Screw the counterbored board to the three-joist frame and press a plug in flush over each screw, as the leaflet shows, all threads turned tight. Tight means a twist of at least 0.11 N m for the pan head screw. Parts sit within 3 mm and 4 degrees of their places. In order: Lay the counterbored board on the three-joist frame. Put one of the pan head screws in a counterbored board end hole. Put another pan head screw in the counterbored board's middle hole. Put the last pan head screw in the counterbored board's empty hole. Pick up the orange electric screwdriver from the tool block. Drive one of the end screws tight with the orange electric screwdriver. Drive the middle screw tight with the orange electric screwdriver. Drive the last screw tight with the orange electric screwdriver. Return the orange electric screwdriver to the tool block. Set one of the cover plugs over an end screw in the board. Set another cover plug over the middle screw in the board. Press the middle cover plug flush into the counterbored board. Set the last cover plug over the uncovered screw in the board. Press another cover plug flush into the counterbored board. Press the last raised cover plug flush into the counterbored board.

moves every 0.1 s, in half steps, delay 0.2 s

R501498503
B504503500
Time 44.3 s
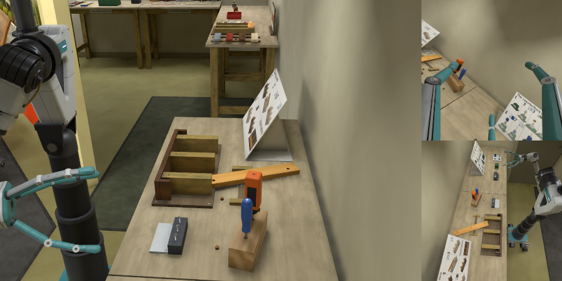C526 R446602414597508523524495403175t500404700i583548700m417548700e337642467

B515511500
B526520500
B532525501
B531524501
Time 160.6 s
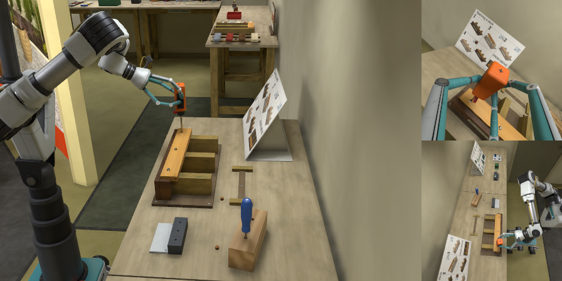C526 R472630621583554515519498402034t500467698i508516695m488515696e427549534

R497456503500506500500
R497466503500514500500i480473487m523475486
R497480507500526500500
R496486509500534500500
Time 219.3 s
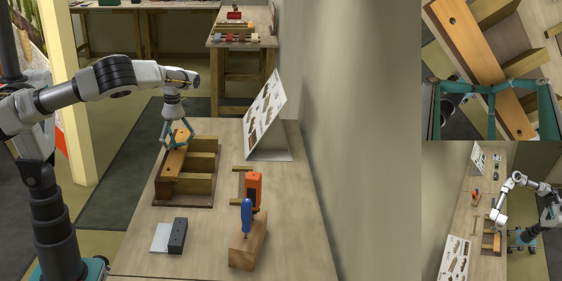C526 R468671588500600500544500410000t500494666i506503666m494503666e439570508

R498508504
R498508504
R497510503
R497514501i500501501
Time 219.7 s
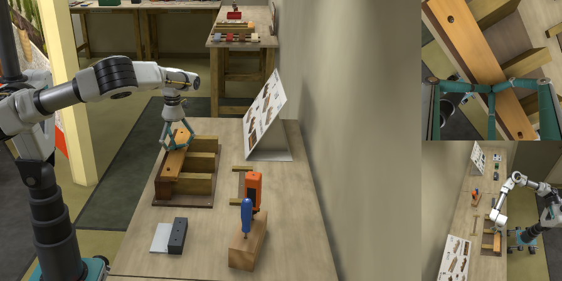C526 R468672587500600500544500410003t500492667i507504667m493504667e440571508

R497516501
R497518501i501501502m500501502
R497522501t500499501e503508503
R497524501i502501503m499501503
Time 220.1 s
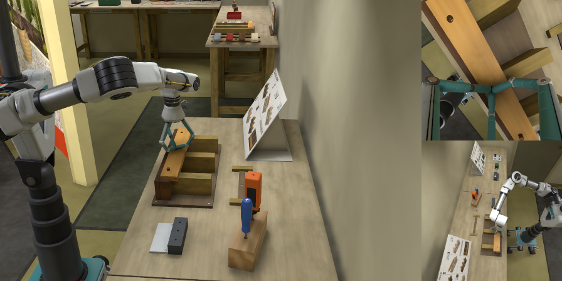C526 R468673588500600500544500410003t500492667i507504666m493504666e440572508

R497526501i502501504m499501504
R497528501i502501503m499501503
R498530499t500502500i499499500m501499500
R498530499t500503500i497497499m504497499
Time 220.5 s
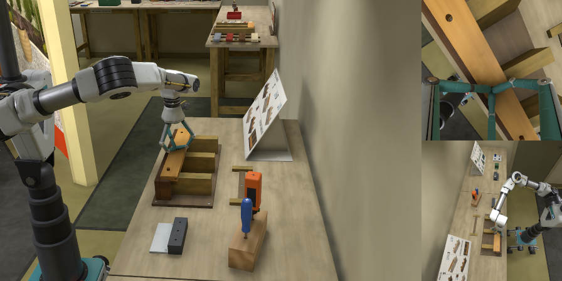C526 R468674588500600501544500410002t500493666i506504665m494504665e440572509

Rt500503500i496496499m504497499
Ri496496499m504497499
Rt500503500i495496499m505496499
Ri494496499m506496499
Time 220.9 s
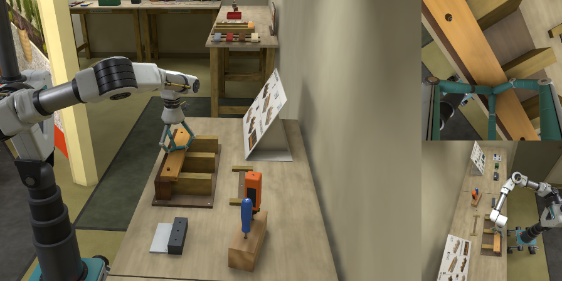C526 R468675588500600501544500410000t500495663i506504664m495504663e440572509

R499526497t500504500
Ri493495499m507496499
Rt500505499i492495498m508496498
Ri492495498m508495498
R501516498
R500502500t500506498i491494497m509495497
R502482501t500507498i490494496m510494496
R501462503
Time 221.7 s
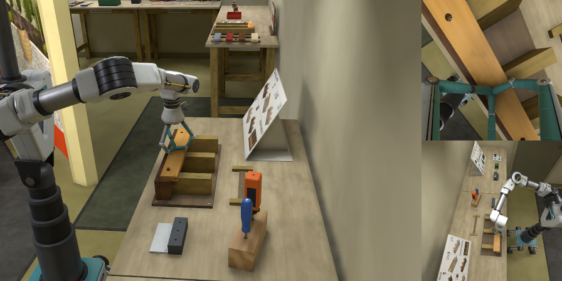C526 R468675588501600500544500410000t500495663i505503663m495503663e440572509

R501446503t500507497i491495496m509496496
R497442503t500496504i503501503m498502503
R497456503
R497474503t500497502
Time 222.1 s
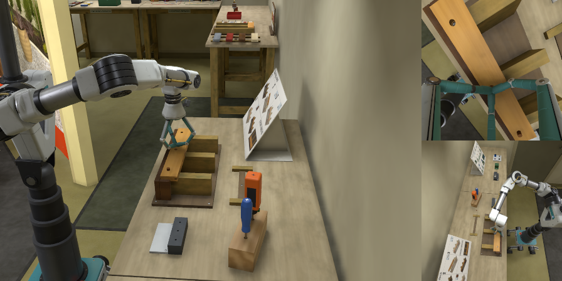C526 R468670588500600500544500410000t500495665i505503665m495502665e439570509

Ri501501500
hold
R497498501
hold
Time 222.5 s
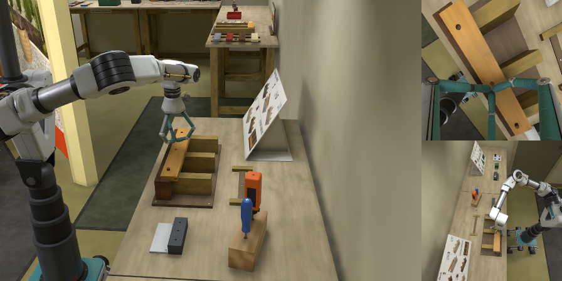C526 R468666588500600500544500410004t500491668i507504668m493504667e438568508

B501500500
B510500500
B524500500
B535500500
B535500500
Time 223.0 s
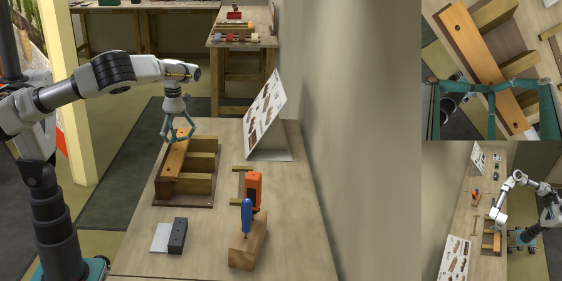C526 R470665588500600500544500410004t500491668i507504667m493504667e440568508

B525500500
hold
hold
hold
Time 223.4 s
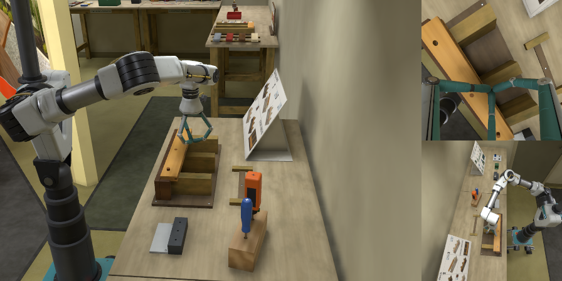C526 R484666587499600500544500410004t500491668i507504667m493504667e453568507

hold
hold
hold
hold
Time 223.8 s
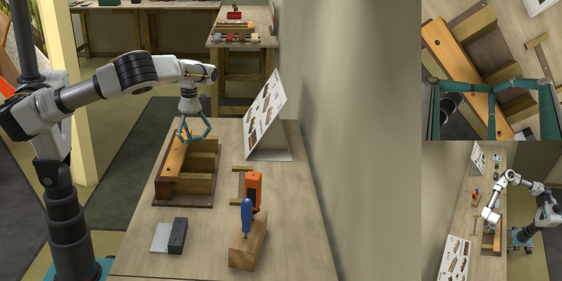C526 R483666588500600500544500410004t500491668i507504667m493504667e453568507

R503490493t500496500i504502500m495503500
R511482483t500490500i508505500m491505500
R525482461
R538488440
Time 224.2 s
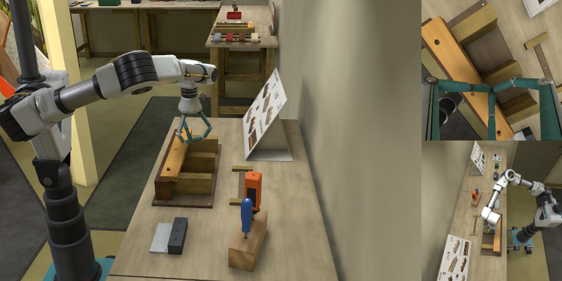C526 R483665587500600500544500410010t500489668i510506667m490506667e453568507

R551502417
R560512401
R566522393
R567528389e492528434
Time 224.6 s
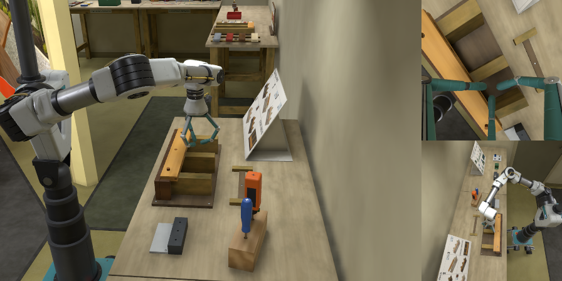C526 R490664577500600500544500410023t500481668i515509668m485509667e452568500

R566532391
R566534393
R566538393
R566542393
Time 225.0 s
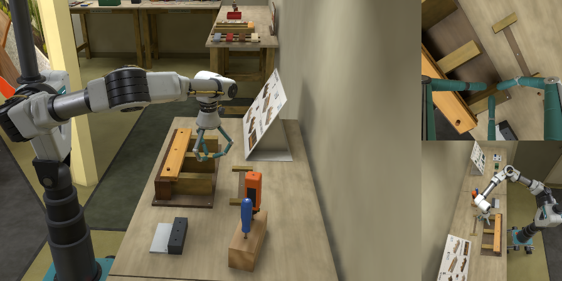C526 R501669558500600500544500410023t500481668i515509668m484509667e451573489

R566544393
R565548395
R564550397e499542471
R563554398
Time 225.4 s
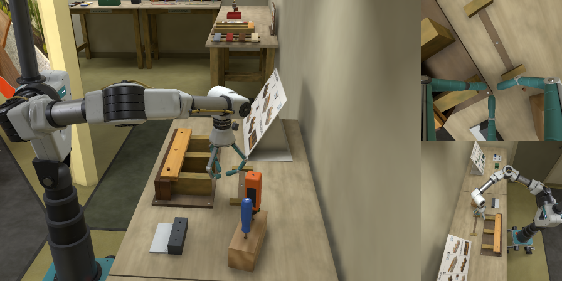C526 R512676540500600500544500410023t500481668i515509668m484509667e450580481

R558556405
R553560414
R540556434
R526548457
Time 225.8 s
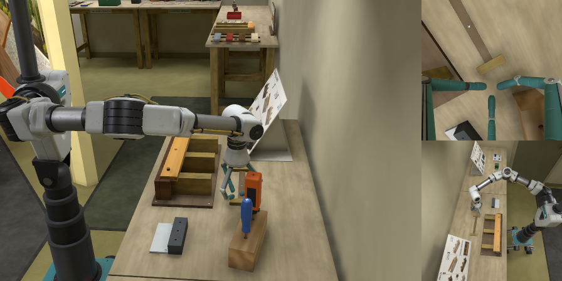C526 R523685524499600500544500410023t500481668i515509668m484509667e450587477

R513530479
R503514493
hold
hold
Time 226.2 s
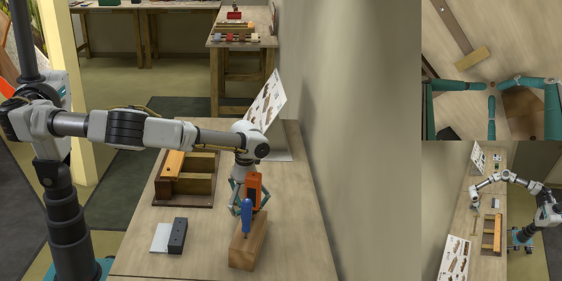C526 R527693516500600500544500410023t500481668i515509668m484509667e451594476

hold
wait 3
R498510504
R498522504
R498532504
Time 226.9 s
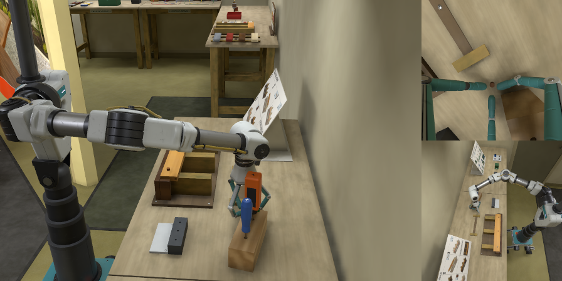C526 R527693516500600500544500410023t500481668i515509668m484509667e451594476

R499530502
R497520501
hold
hold
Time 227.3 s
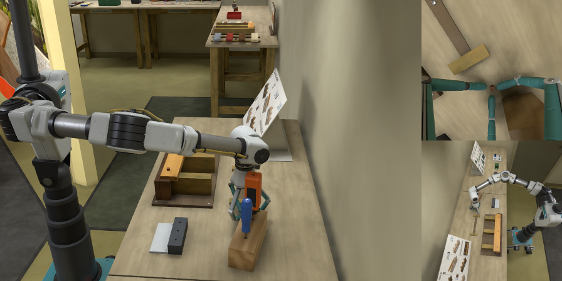C526 R528698516500600500544500410023t500481668i515509668m484509667e452596477

Rt500503500i498498500m502499500
Rt500505500i496497500m504498500
Rt500505500i496497500m504498500
Rt500505500i496498500m504498500
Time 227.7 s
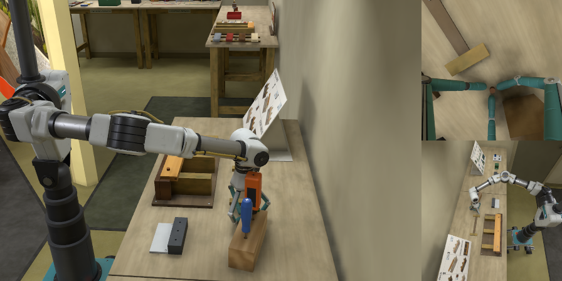C526 R527699516500600500544500410022t500482668i515509667m485509667e452597477

Rt500505500i496498500m504497500
Rt500505500i496498500m504497500
Rt500501500i499500500m501500500
Rt500502498i497498498m503498498
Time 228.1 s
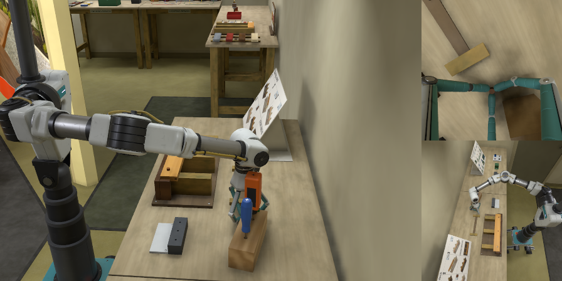C526 R527699516500600500544500410010t500489668i510506668m490506668e452597477

Rt500503497i496498497m504498497
hold
hold
R498476504t500502499
